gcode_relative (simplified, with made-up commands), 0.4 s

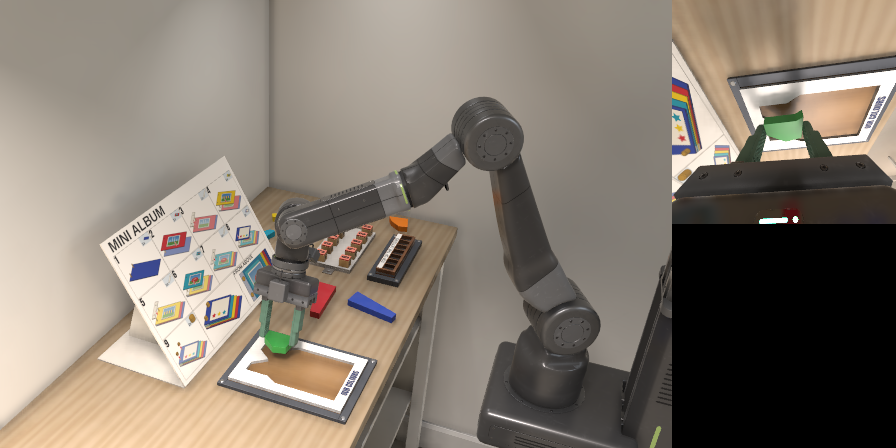R 554 245 58, 1 31 -95, -100 5 0, 51. Base. Camera 111 1247 906, 28 -83 -48, -94 -35 5

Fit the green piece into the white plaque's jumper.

G91 G1 X2.5 Y-2.7 Z-17.6 A0.0 B0.0 C0.0 S41.7
